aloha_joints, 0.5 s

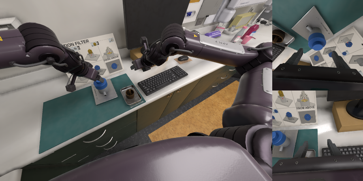R joints 101 57 -87 121 -67 -23 -45, 561 -155 204, 69 17 -71, 25 -97 0, 60. L joints 125 37 -114 112 -63 0 -49, 545 102 189, 47 -12 -87, 53 83 17, 90. Torso joints 709. Base. Camera 127 -22 548, 59 -17 -79, -28 -96 0
[2.185, 0.641, -1.986, 1.955, -1.096, -0.008, -0.861, 0.82, 1.757, 0.997, -1.526, 2.110, -1.161, -0.406, -0.784, 0.54, 0.709, 0.000, 0.000, 0.000]

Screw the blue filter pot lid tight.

[2.181, 0.784, -1.975, 2.201, -1.043, -0.308, -0.444, 0.82, 1.755, 0.995, -1.528, 2.107, -1.159, -0.408, -0.786, 0.54, 0.710, 0.000, 0.000, 0.000]
